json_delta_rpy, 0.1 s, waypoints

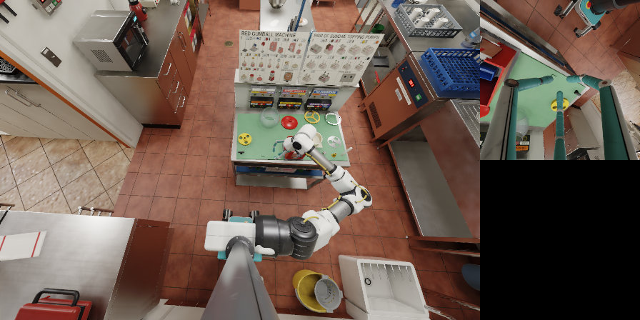R 509 -216 1065, 6 33 -94, -14 94 32, 33, tips 0 -23 200, 20 11 199, -20 11 200. Base. Camera 33 -8 2024, 40 3 -92, 6 -100 -1

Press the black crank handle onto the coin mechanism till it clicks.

{"arm": {"position": {"x": 24.0, "y": 80.1, "z": -27.6}, "rotation": {"roll": -6.8, "pitch": 8.8, "yaw": -30.4}, "index": {"index_x": 0.4, "index_y": 0.0, "index_z": 0.3}, "middle": {"middle_x": -0.1, "middle_y": 0.0, "middle_z": 0.0}}, "base": {"forward": 0.1, "left": -0.2, "turn_left": 0.0}}
